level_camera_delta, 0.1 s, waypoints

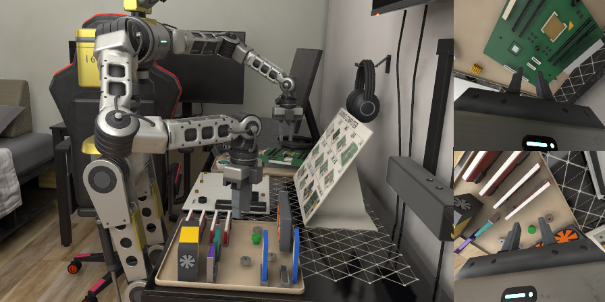R 44 389 949, -1 100 0, 49 0 87, 37. L 239 351 1608, 0 100 0, 100 0 7, 26. Base. Camera 1228, 1 25 97, 100 -2 0

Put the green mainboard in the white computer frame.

R543526530500472499500 L510531536500481499500 B500500500
